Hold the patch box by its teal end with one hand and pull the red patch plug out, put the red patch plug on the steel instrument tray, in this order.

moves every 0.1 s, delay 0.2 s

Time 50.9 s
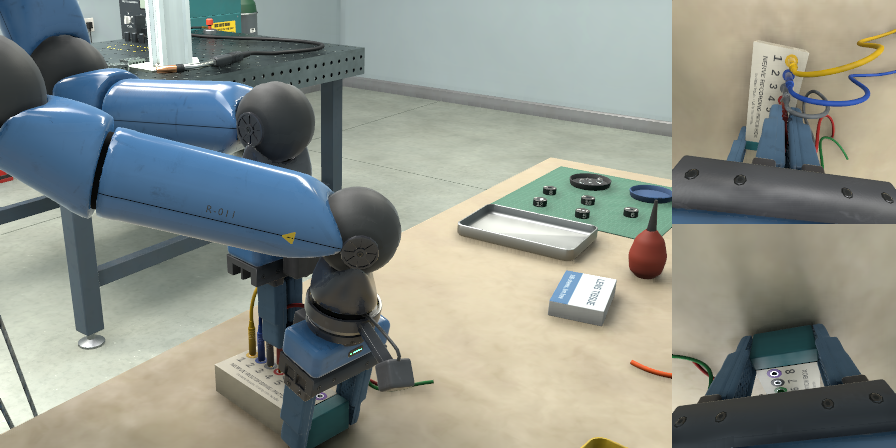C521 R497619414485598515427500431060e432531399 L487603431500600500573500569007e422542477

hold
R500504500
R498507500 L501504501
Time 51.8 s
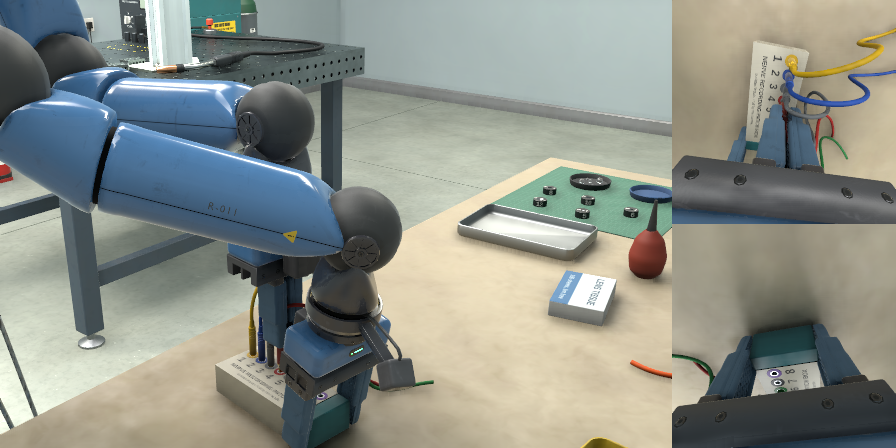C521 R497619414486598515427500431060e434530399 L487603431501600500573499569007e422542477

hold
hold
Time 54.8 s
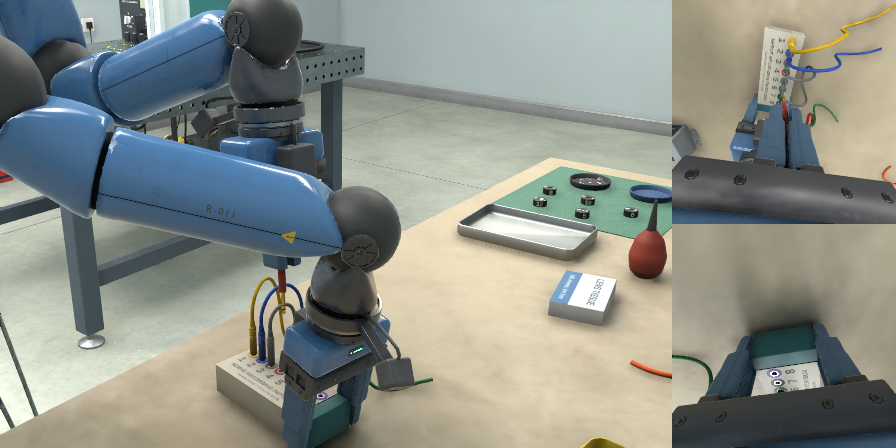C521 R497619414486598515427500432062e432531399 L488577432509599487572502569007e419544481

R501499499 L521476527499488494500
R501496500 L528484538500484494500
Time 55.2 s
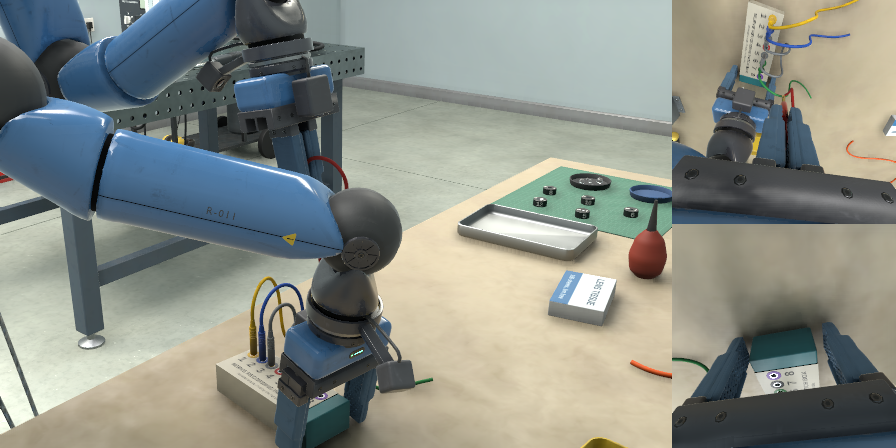C521 R498619414486598515427500432078e432531398 L495566440520597487562498579007e420544483

R501480498 L536497552500479493500
R502472498 L535499551499479492500
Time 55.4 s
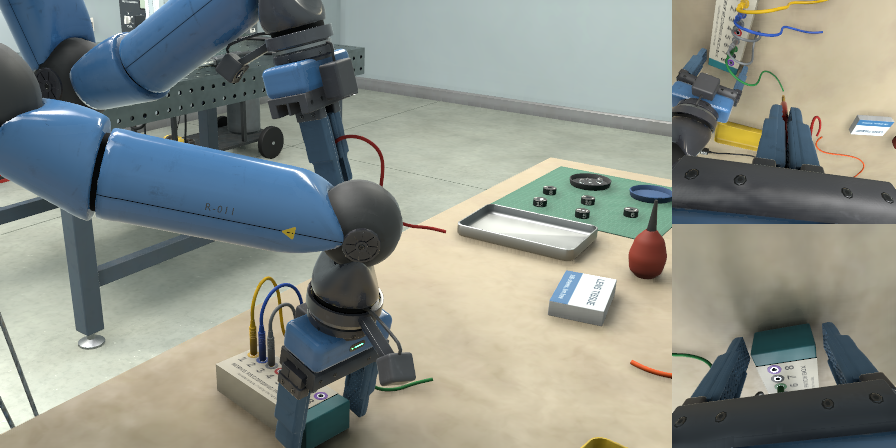C521 R498616414486598515427500432078e430533398 L505564454527596492546495589007e423544486

R501465498 L535501552499480492500
R501457499 L535503553499481492500
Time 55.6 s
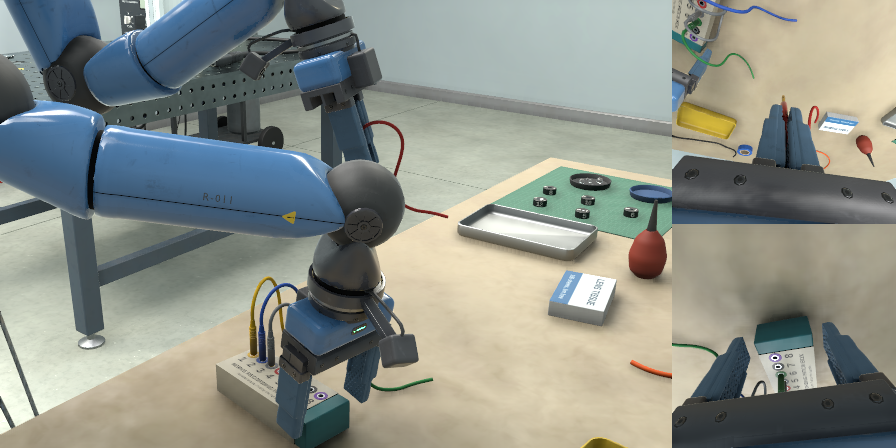C521 R498611413486598515427500432078e429533398 L511564463532595495534494594007e424544488

R501454500 L535504553499481491500
R500456500 L535507553499481491500
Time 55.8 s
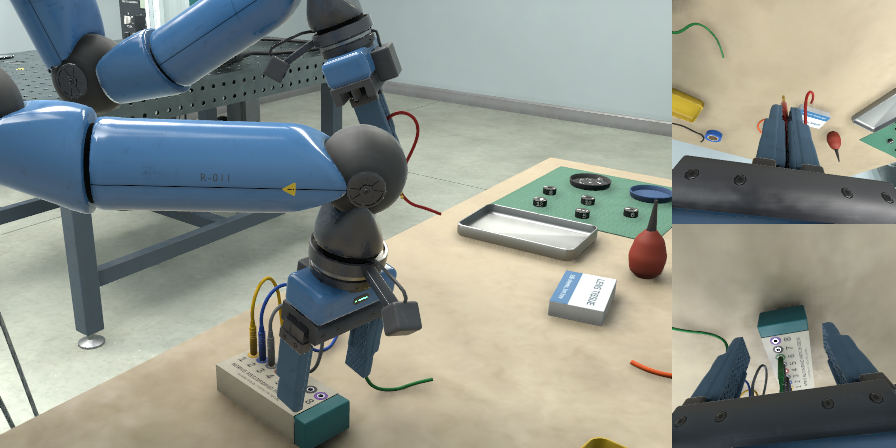C521 R498600413487598515426500432078e427535398 L520565477539592500516493599007e426543493

R500461500 L534509552499481491500
R500471500 L534510552499482491500
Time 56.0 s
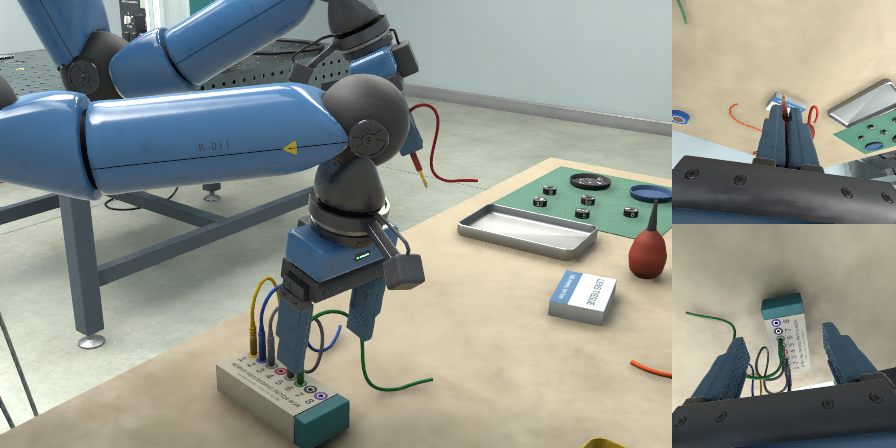C521 R499590413487598515427501432078e427535397 L528566489544589505501494600007e428543495

R500482500 L534512551499483491500
R500492501 L533514550499484491500
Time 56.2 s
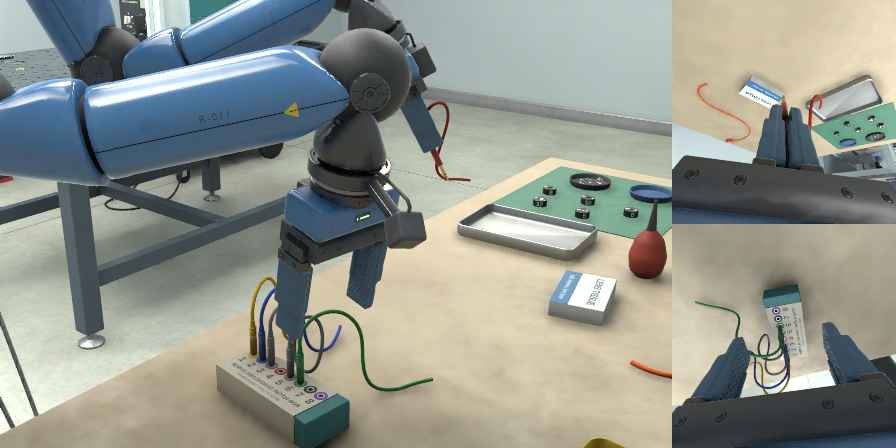C521 R499583413487598515427500432078e427535398 L536568501549587511486495599007e431542498

L530514547500485492500
L524511538500487493500
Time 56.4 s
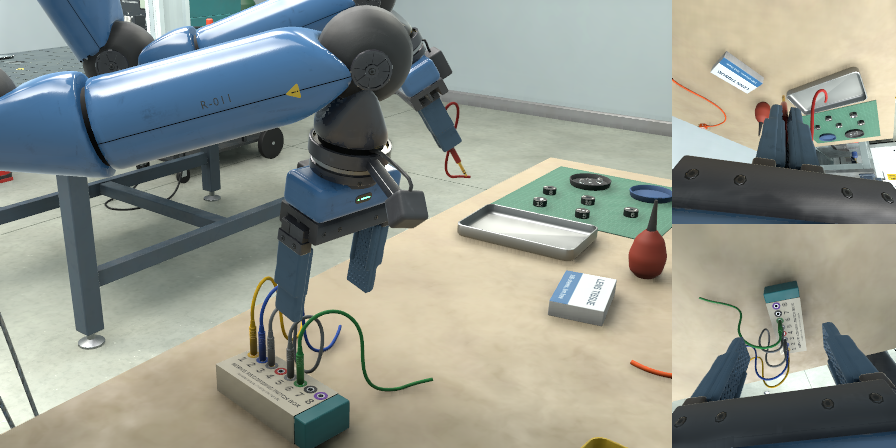C521 R499581413486598515427500432078e428535398 L543571512553583517474497596007e434540501

L518509528500491495500
L510505516500495497500
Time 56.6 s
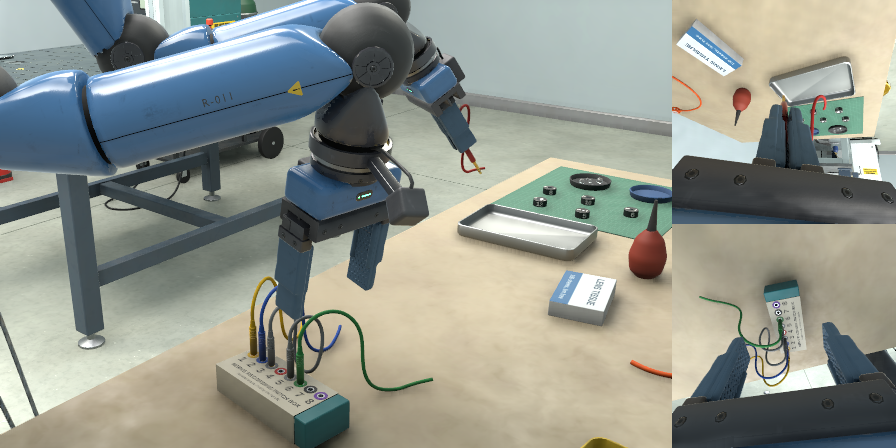C521 R499581413486598515427500432078e428535398 L549574521555581522464499593007e438538503

L504502506
L501501501500499499500
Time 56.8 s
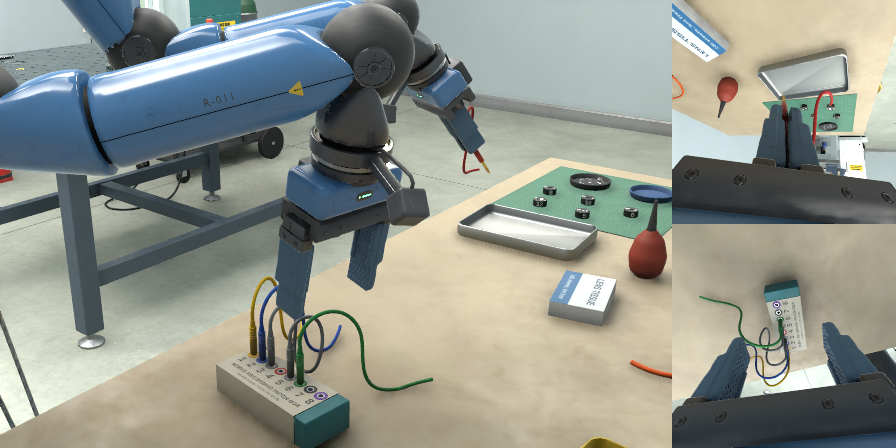C521 R499581413486598515427500432078e428535398 L551575526556579524460500592007e439537504

hold
hold
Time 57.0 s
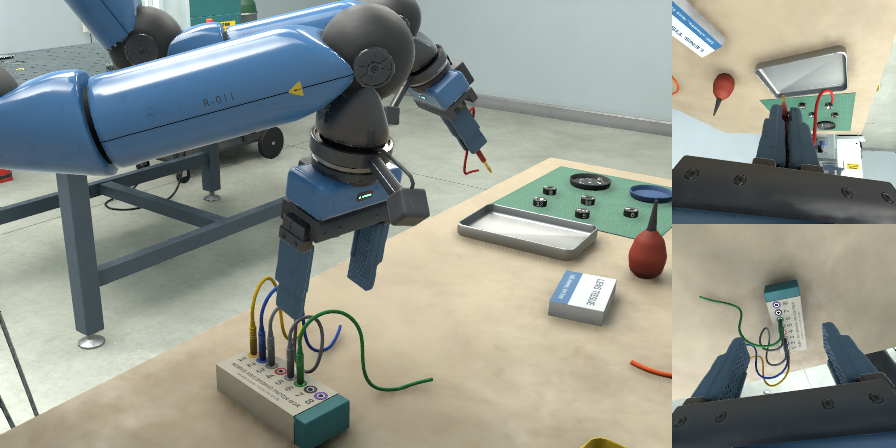C521 R499581413486598515427500432078e428535398 L552575526556579525459500591007e439537505

hold
hold
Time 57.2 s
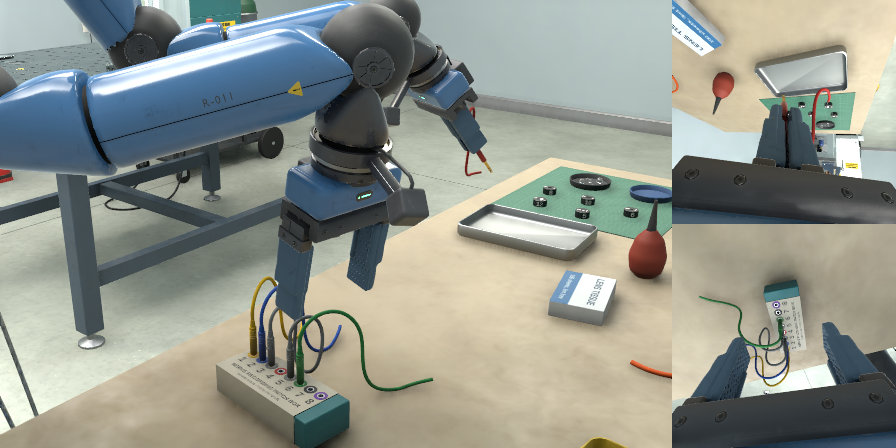C521 R499581413486598515427500432078e428535398 L552575526556579525459500591007e439537504

hold
L499499500
L497498499
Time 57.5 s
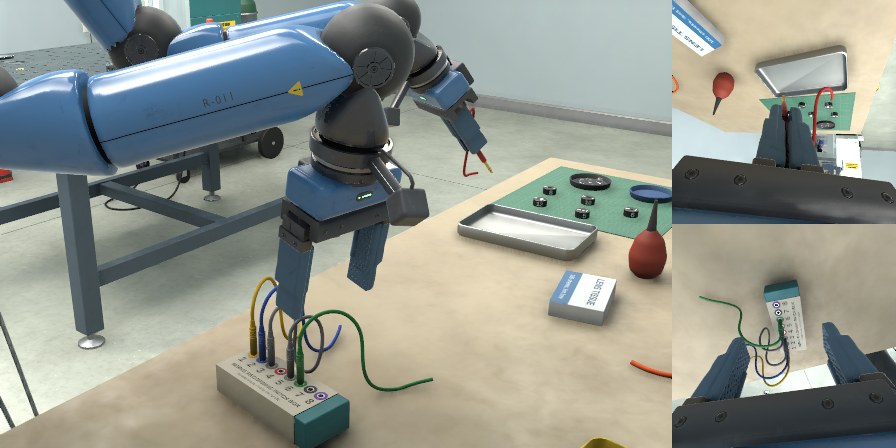C521 R499581413486598515427500432078e428535398 L552575526556579525459500591007e439537504

hold
L499499500
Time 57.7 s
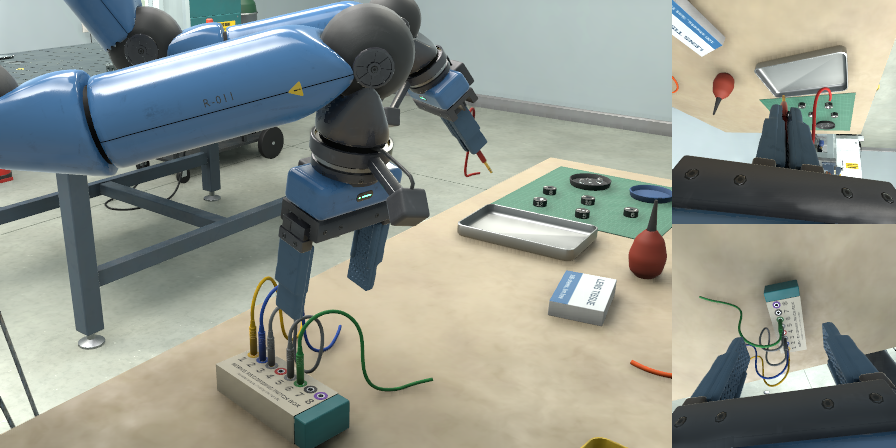C521 R499581413486598515427500432078e428535398 L552575526556579525459500591007e439537504

hold
hold
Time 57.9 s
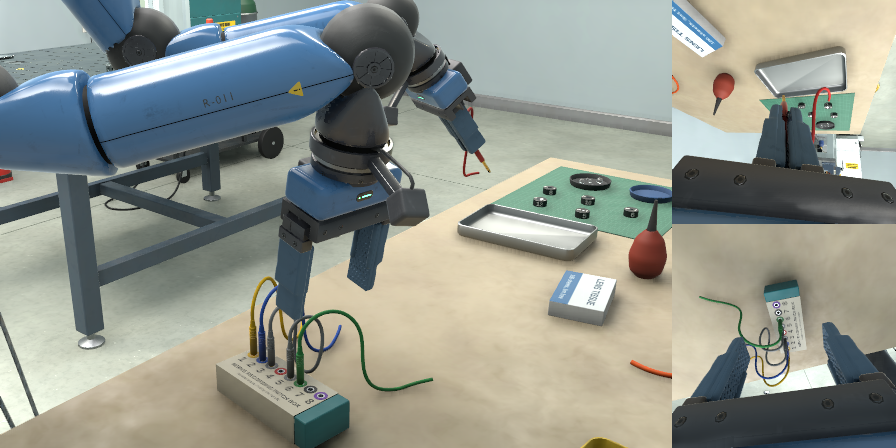C521 R499581413486598515427500432078e428535398 L551575526556579525459500591007e439537504

hold
B502503498
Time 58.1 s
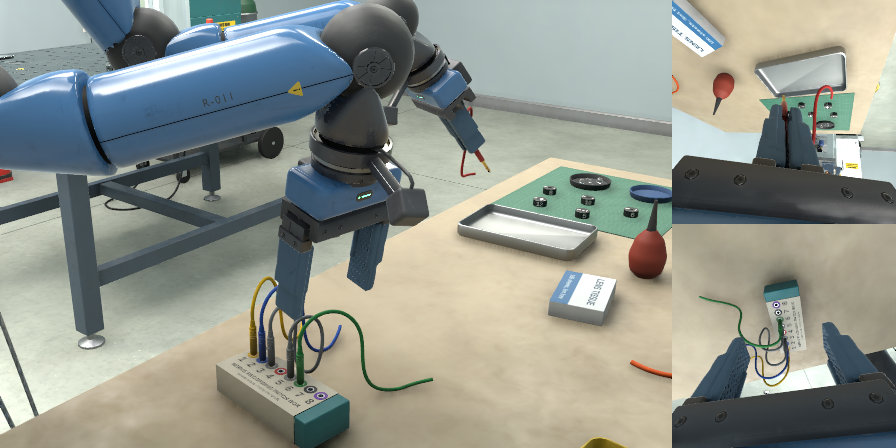C521 R499581413486598515427500432078e428535398 L551575526556579525459500591007e439537504

B507509496
R500500500 B514516493
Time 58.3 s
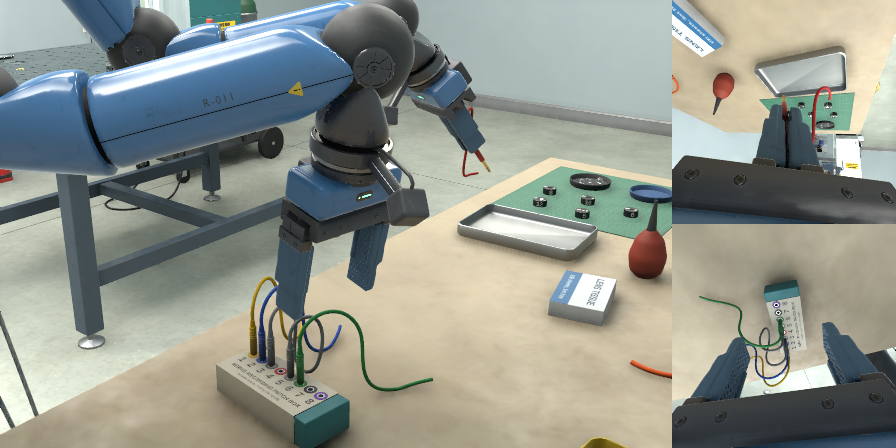C521 R499581413486598515427500432078e428535398 L551575526556579525459500591007e439537504

B519522490
B523527488
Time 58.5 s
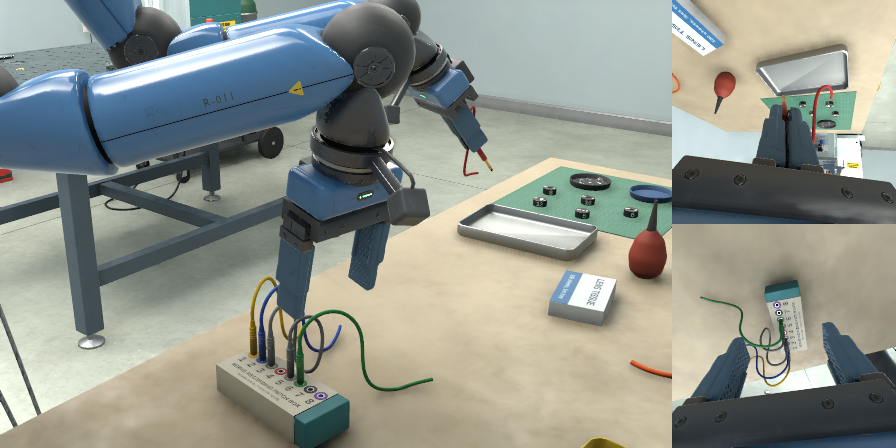C521 R499581413486598516426500433078e429535399 L552574526556579525460500591007e441537505

B527530486
B529533485
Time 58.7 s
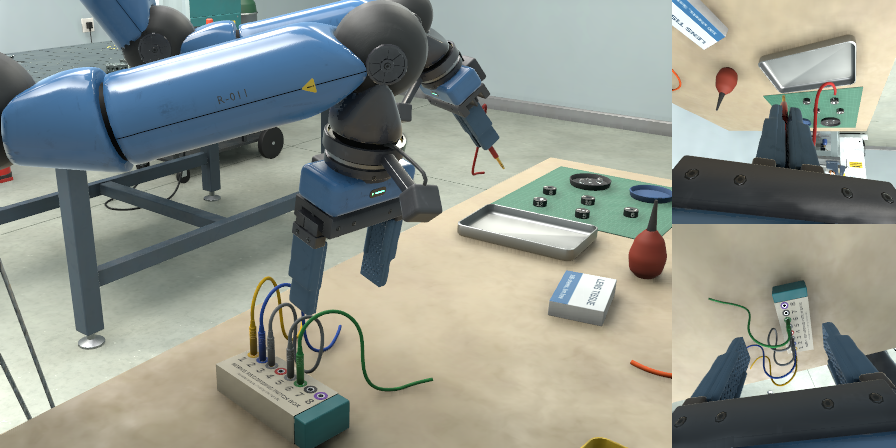C521 R503581415487598516425501434078e433535402 L558574527557579524461500592007e446537508

B529534484
B528532485
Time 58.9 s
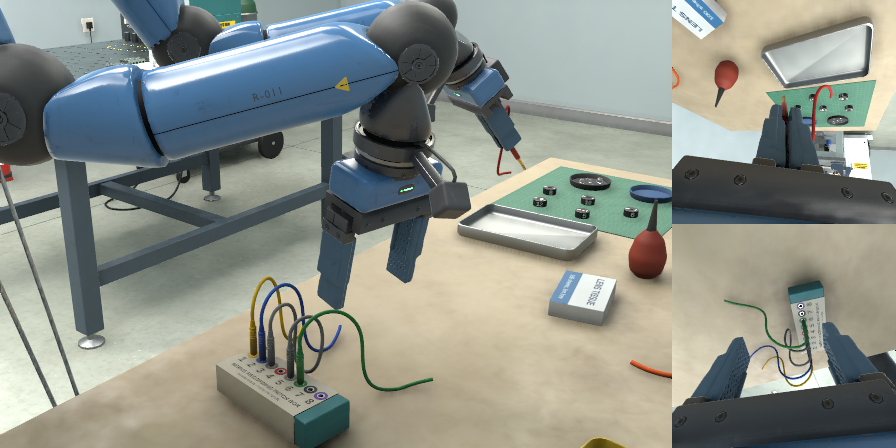C521 R510581419487598516424500435078e438535406 L567575529557579522463500593007e454537512

B526529486
B522526488
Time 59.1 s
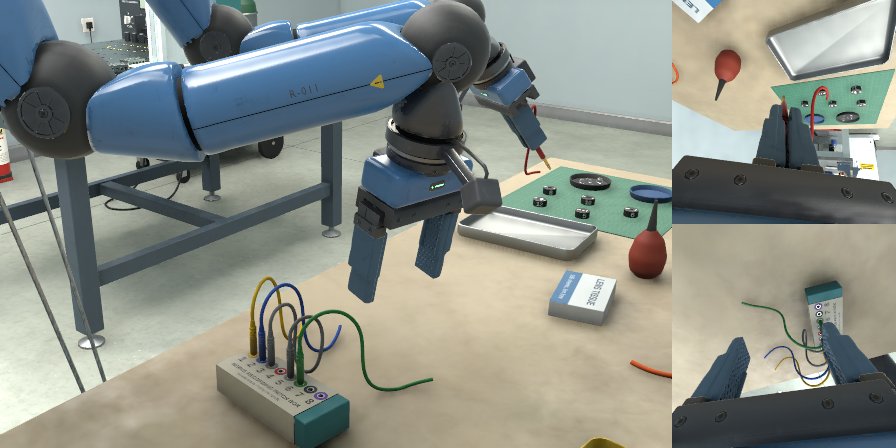C521 R519581422487598516422500438078e448535413 L579575531558579521466500594007e468537519

B518521490
B513515493
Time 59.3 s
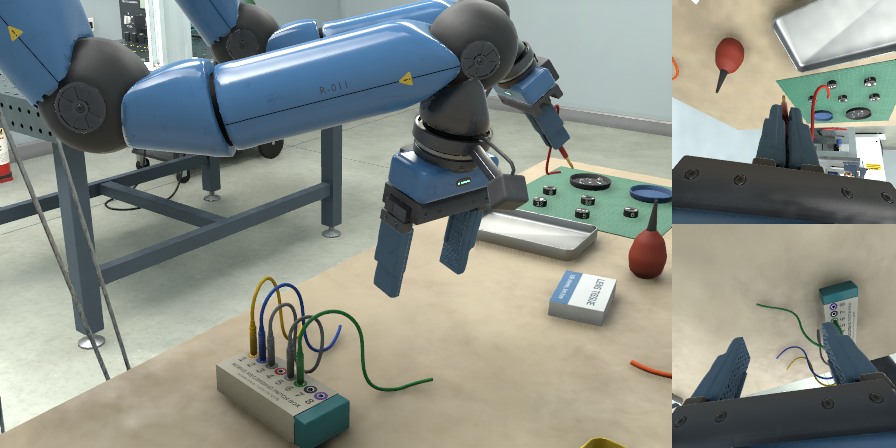C521 R524581425487598516421500439078e453535417 L587575532558579519468500595007e475537522

B506508496
hold
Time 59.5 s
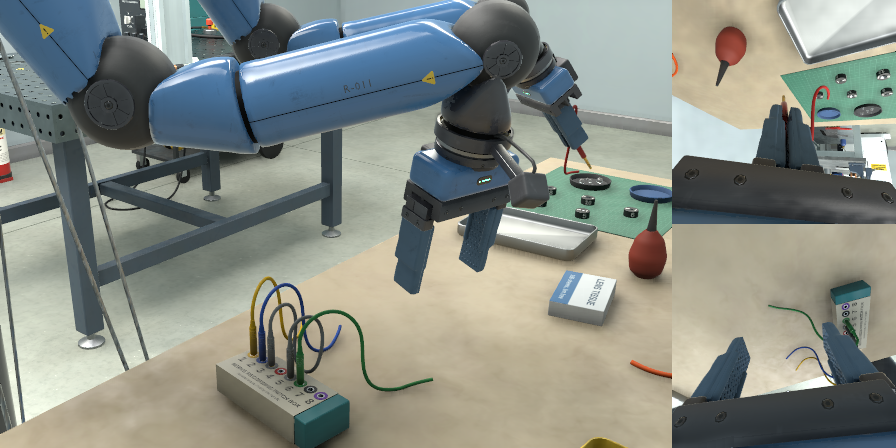C521 R528581426487598516420500440078e455535418 L592576533558579519469500595007e477537523

hold
hold
